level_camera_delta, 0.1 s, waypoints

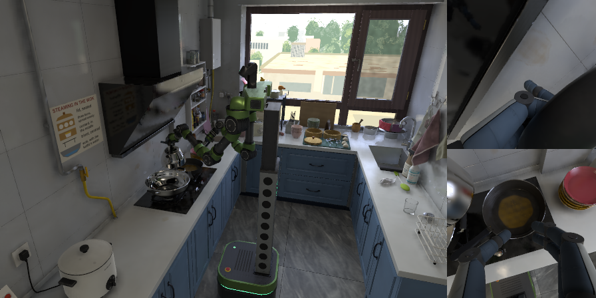R -173 950 2358, -52 82 26, 46 1 89, 34, tips 0 -26 145, 12 25 146, -12 25 147. L -486 835 2195, -93 30 22, 37 82 44, 0, tips 0 13 145, 12 35 60, -12 33 58. Base. Camera 1437, 0 38 92, 100 0 0

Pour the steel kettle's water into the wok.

R500500500500499500501t500500500i500500500m500500500 L500498501500499496500t500497500i500469465m500450463 B500500500
